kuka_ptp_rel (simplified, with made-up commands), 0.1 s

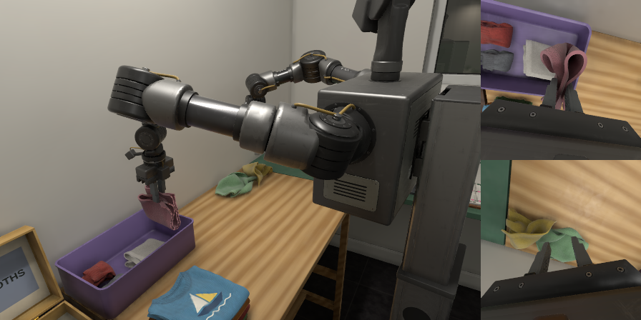R joints 103 24 -118 76 -71 17 102, 615 -259 186, 0 0 -100, -65 76 0, 41. L joints 108 29 -122 87 -64 14 -27, 604 274 198, 8 -2 -100, 9 -100 3, 16. Torso joints 758. Base. Camera -161 784 662, 59 -71 -37, -78 -63 -4

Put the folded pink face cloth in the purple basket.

L: PTP_REL {A1 -0.74, A2 0.60, A3 0.16, A4 0.19, A5 0.76, A6 -0.34, A7 -0.18}
L: GRIP(11.3)
